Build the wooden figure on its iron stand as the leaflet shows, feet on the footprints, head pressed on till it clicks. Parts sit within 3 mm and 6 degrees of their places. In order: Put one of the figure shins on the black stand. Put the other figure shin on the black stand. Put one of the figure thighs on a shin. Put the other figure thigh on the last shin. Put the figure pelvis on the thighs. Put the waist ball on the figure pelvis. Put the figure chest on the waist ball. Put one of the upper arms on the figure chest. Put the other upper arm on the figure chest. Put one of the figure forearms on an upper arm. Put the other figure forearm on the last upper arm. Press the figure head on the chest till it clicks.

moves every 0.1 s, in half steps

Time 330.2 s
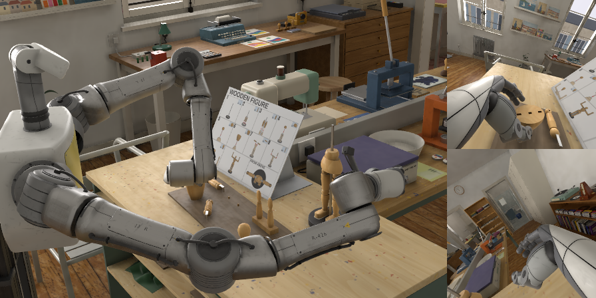C524 R587664572499539592600500501038t514523634i526578636m507578635r489543571e486664488 L462714674545566561581500441054t513483634i525413635m507413635r489456570e462620679

L510526518t500502500i501500500m500499500r500500501
L507514512t500502500m500499500
Li500499500
hold
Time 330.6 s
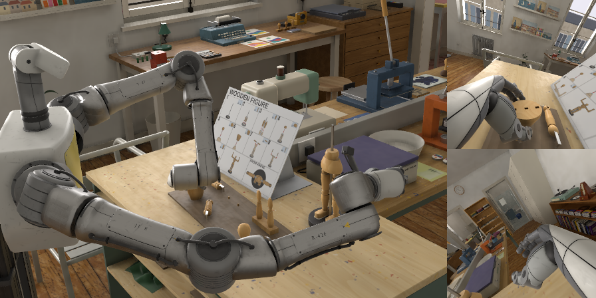C524 R587664572499539592600500501038t514523634i526578636m507578635r489543571e486663487 L464718677545566561580500441056t513485634i526413635m507412635r489456571e462622680

Lt500498500i500502500m500502500
L497500501t501495500i500505500m500505500
Li500505500
Lt501496500i500505500m500505500
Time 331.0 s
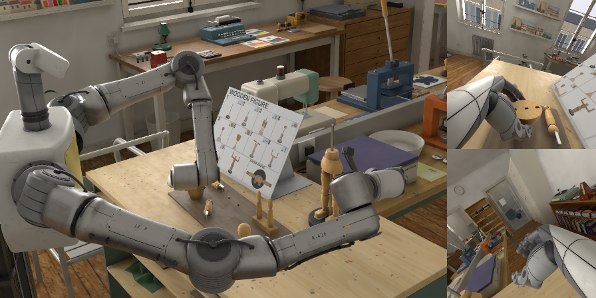C524 R587664572499539592600500501038t514523634i526578636m507578635r489543571e486664488 L463718677545566561580500441047t513481634i526417635m506417635r489456571e462622680

Lt501496500i500505500m500505500
Li499500500m500505500
Lt500501500i500499500m500501500
Lt500494499i500504499m500502499r500500499
Lt501486498i500508499m500506498r500500497
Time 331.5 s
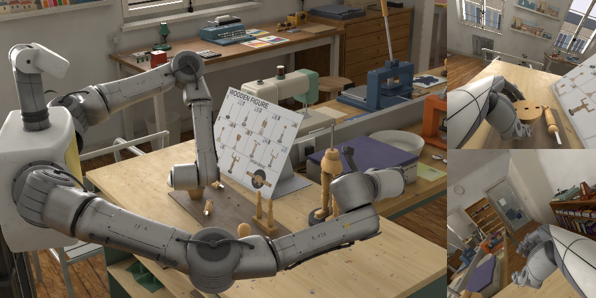C524 R587664572499539592600500501038t514523634i526578636m507578635r489543571e486664488 L463718677545566561580500441045t514480634i526418635m506420635r489456571e462622680

Lt501480496i499510498m500509497
Lt501481497r500500497
Lt501481496i499510499m500509498r500500497
Lt501481496r500500497
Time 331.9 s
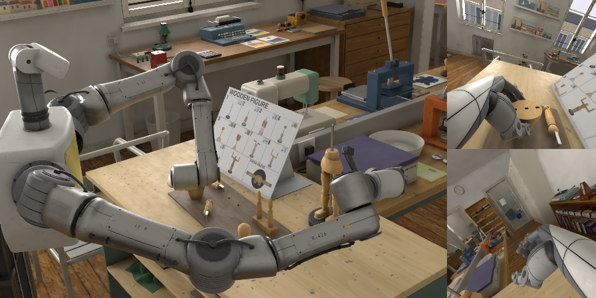C524 R587664572499539592600500501038t514523634i526578636m507578635r489543571e486664488 L463718677545566561580500441042t514478634i526420635m507421635r489456566e462622680

Lt501481496r500500497
Lt501482496r500499497
L497494501t501482496r500499497
L500474500500502500500t501482496r500499497
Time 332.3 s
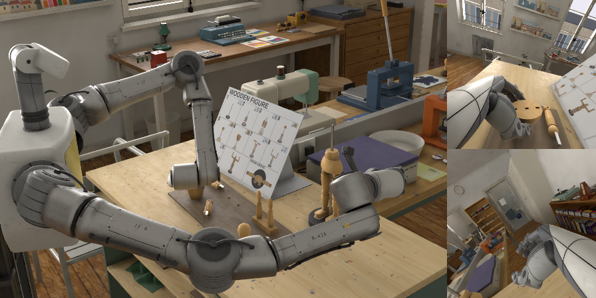C524 R587664572499539592600500501038t514523634i526578636m507578635r489543571e486664488 L463717677545566560580500441042t514478634i526420636m507421635r489455563e462622680

L504454498500504500500t501482496r500499498
L517442492500510500500t501482496r500499498
L530440486501518498500t501482496r500498499
L548438481501526498500t501482496e490440482
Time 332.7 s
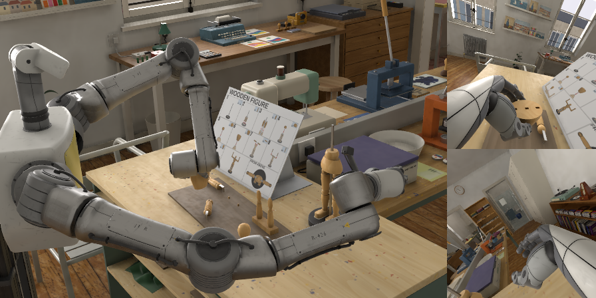C524 R587664572499539592600500501038t514523634i526578636m507578635r489543571e486664487 L469706675551566556574500433042t514478634i526420636m507421635r489454560e459613680

L560438477500534500500t501482496e488436474
L567438474500538500500t501482496e484438476
L568438472501538498500t501482496e481442485
L568438472501538498500t501482496
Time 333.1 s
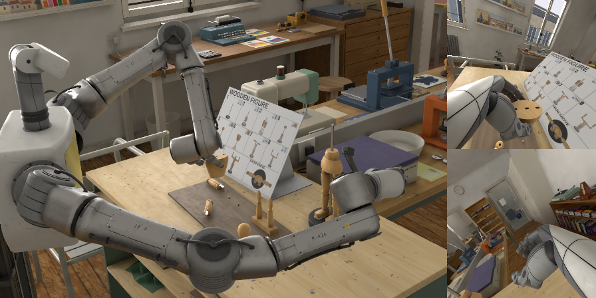C524 R587664571499539592600500501038t514523634i526578636m507578635r489543571e486663488 L484693669563566540554500416042t514478634i526420636m507421635r489453560e456599676

L568438472501538498500t501482496
L569438473500540500500t501482496
L568440475498540499500t501482496
L568440475499540497500t501482496
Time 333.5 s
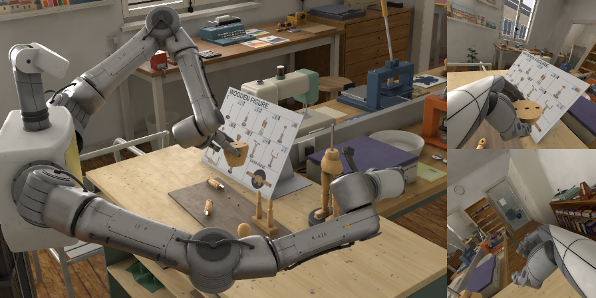C524 R587664571499539592600500501038t514523634i526578636m507578635r489543571e486663488 L499681662572566521528500404042t514478634i526420636m507421635r489453560e449588677

L568440475499538497500t501482496
L571438474501538498500t501482496e466466512
L573438475501540498500t501482496e465470514
L571438474498540499500t501482496
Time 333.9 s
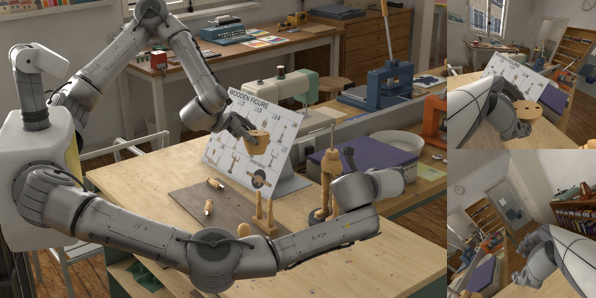C524 R587664571499539592600500501038t514523634i526578636m507578635r489543571e486663488 L515668656575566500500500400042t514478634i526420636m507421635r489453560e441581679

L571438474498538499500t501482496
L570438476498538499500t501482496
L573440475499540497500t501482496
L573438475499540497500t501482496e484500518
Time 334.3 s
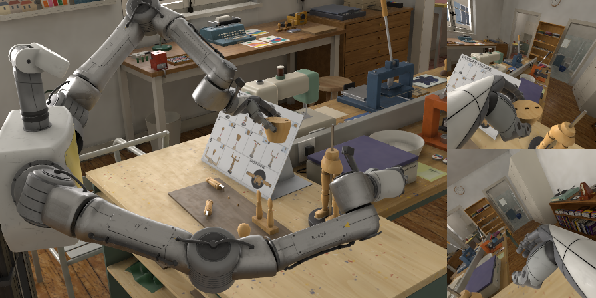C524 R587664572499539592600500501038t514523634i526578636m507578635r489543571e486663488 L531656649572566480473500404042t514478634i526420636m507421635r489453560e435578684

L573438475498540499500t501482496e490502512
L573436475498540499500t501482497i498511498e497506512
L573438475498540499500t501482497e506514509
L573440475498540499500t501482496e516520505
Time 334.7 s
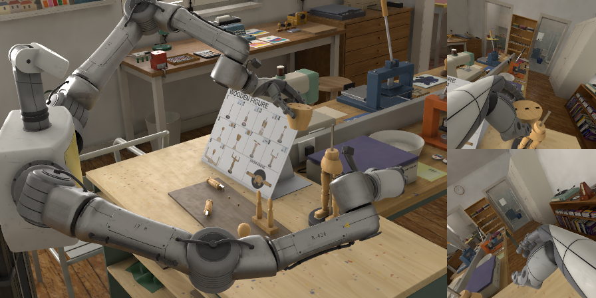C524 R587664572499539592600500501038t514523634i526578636m507578635r489543571e486663487 L546643643563567460447500415042t514479634i525420636m507421635r489453560e434578686

L575440475497538498500t502481496i499510498
L575440475497538498500t502481496
L573448475498538496500t501481496
L568468479498536496500t501481496
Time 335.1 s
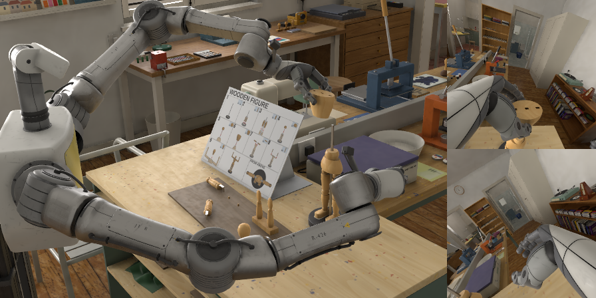C524 R587664572499539592600500501038t514523634i526578636m507578635r489543571e486663487 L562632636550567445426499433042t514479634i526420636m507421635r489453560e439585687

L558492483498530496500t501481496
L534520491497518498500t501481496
L511536498t501481496
L497528501t501481496
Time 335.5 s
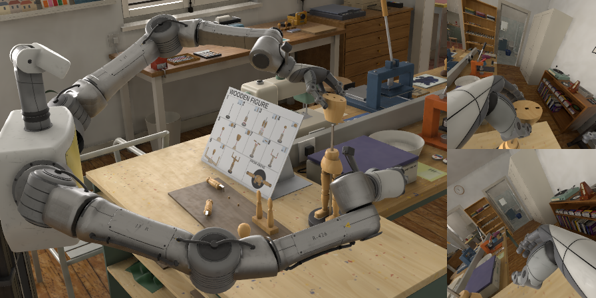C524 R587664572499539592600500501038t514523634i526578636m507578635r489543571e486663487 L568637634543566439419499441042t514479634i526420636m507421635r489453560e446596688

Lt501481496
L496500500499500497500t501481496
L497500501t501481496
Lt501481496
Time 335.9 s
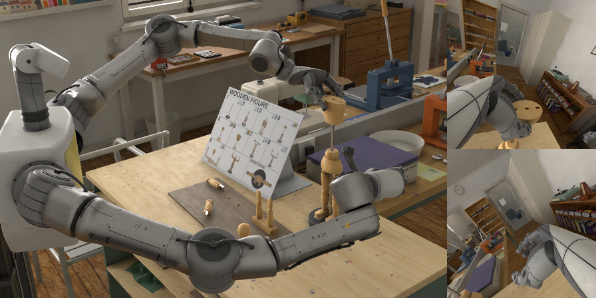C524 R587664572499539592600500501038t514523634i526578636m507578635r489543571e486663487 L568638634544565439419500442042t514479634i526420636m507421635r489453560e446597688

Lt501481496
Lt501481496
L496498500498500499500t501481496
L496500502497498498500t501481496
L496502502497498498500t501481496
